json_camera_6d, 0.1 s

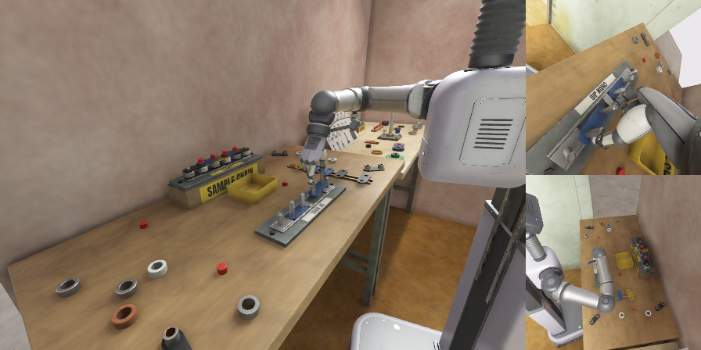R 152 7 667, 20 82 53, -60 54 -60, 39, tips 12 4 104, 12 73 105, 5 38 53, -8 36 48. Base. Camera 340, -6 -93 -38
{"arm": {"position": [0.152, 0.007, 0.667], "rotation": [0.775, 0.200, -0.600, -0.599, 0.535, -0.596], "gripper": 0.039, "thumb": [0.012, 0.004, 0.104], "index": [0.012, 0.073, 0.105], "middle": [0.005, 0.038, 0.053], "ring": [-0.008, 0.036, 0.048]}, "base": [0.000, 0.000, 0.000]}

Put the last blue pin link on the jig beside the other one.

{"arm": {"position": [0.151, 0.011, 0.664], "rotation": [0.780, 0.196, -0.594, -0.592, 0.537, -0.601], "gripper": 0.024, "thumb": [0.012, 0.017, 0.104], "index": [0.014, 0.060, 0.105], "middle": [0.005, 0.038, 0.053], "ring": [-0.008, 0.036, 0.047]}, "base": [0.000, 0.000, 0.000]}
